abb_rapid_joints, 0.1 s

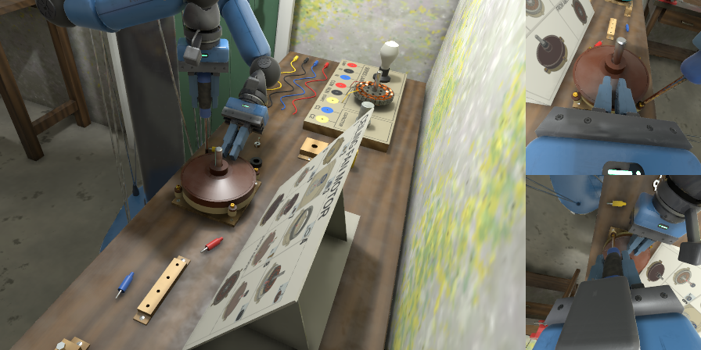R joints -48 1 110 0 -111 -115, 318 47 991, 1 0 -100, 30 96 0, 30. L joints 2 -26 92 71 -42 87, 370 85 883, 62 -61 -49, -70 -71 0, 13. Torso joints 832. Base. Camera 997 -141 1395, -68 34 -65, 39 92 8
T_ROB_R: MoveAbsJ [-47.9,1.3,109.7,-0.4,-110.9,-115.1], vmax, fine, tool0;
T_ROB_R: g_MoveTo 30.0;
T_ROB_L: MoveAbsJ [2.3,-25.6,92.1,71.4,-42.2,87.0], vmax, fine, tool0;
T_ROB_L: g_MoveTo 12.6;
Set_torso [832.5];
Set_base [0.0,0.0,0.0];

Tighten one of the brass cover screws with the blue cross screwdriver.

T_ROB_R: MoveAbsJ [-47.4,1.7,108.6,0.0,-110.6,-87.0], vmax, fine, tool0;
T_ROB_R: g_MoveTo 0.0;
T_ROB_L: MoveAbsJ [2.0,-25.2,91.4,70.6,-41.9,87.7], vmax, fine, tool0;
T_ROB_L: g_MoveTo 12.8;
Set_torso [831.6];
Set_base [0.0,0.1,0.0];
